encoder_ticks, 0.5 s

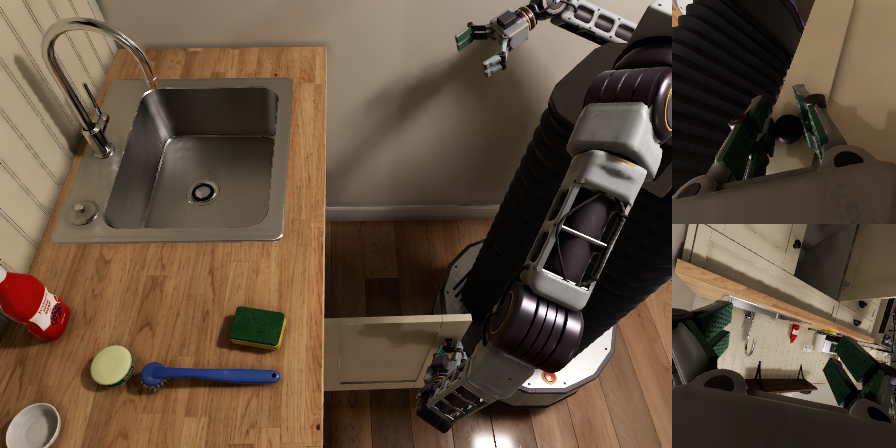R joints -3 32 -17 124 -104 55 -46, 469 -43 1002, 31 87 -38, -94 34 1, 112. L joints -33 61 -43 63 -8 56 51, 54 455 594, 25 -75 -62, 59 62 -52, 33. Torso joints 425. Camera -31 941 1792, 40 -39 -83, -71 -70 -1
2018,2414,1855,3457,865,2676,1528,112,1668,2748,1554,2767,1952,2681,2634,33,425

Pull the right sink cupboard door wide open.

2070,2350,1741,3401,758,2572,1360,106,1624,2789,1574,2789,1985,2700,2611,58,425
